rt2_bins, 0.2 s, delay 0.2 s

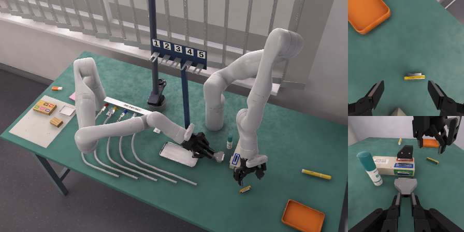R 270 345 841, 6 85 -53, 100 -7 0, 19. L 382 548 861, 29 17 -94, 58 -81 4, 85. Camera 1120 500 2147, -61 -22 -76, -26 96 -7

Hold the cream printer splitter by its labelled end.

0 128 128 128 128 128 128 255 112 147 139 131 114 113 1
